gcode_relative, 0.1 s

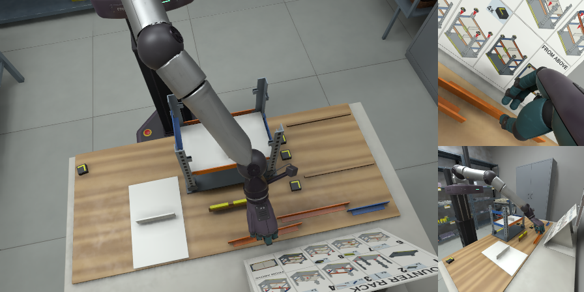R 731 245 59, 5 0 -100, 100 4 5, 13, tips 15 33 124, 24 61 125, 6 61 125, -10 40 66, -21 39 60. Base. Camera 932 117 992, -47 5 -88, 19 98 -5

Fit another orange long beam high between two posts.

G91 G1 X0.1 Y0.6 Z-8.7 A0.2 B0.0 C0.0 S13.7
